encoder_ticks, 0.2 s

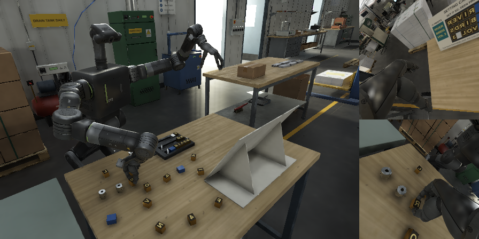R joints 92 44 -101 64 114 -109 -146, 464 -347 26, 0 0 -100, -97 23 0, 12, tips 15 27 124, 15 62 125, 7 44 66, -10 41 58, -21 40 53. L joints 104 52 -56 86 73 -100 27, 540 338 356, 0 0 -100, -100 1 0, 96, tips 15 12 123, 21 -106 124, 4 -106 125, -13 -107 122, -28 -104 102. Torso joints 245. Base. Camera 980 -852 612, -44 79 -42, 88 47 -4
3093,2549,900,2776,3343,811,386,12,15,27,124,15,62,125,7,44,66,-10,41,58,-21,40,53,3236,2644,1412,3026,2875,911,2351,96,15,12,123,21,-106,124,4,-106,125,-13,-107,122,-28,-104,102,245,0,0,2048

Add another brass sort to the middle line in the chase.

3094,2549,901,2776,3343,810,386,0,16,42,120,17,48,120,7,44,64,-10,41,57,-21,41,51,3236,2644,1412,3026,2875,911,2351,96,15,12,123,21,-106,124,4,-106,125,-13,-107,122,-28,-104,102,245,0,0,2048
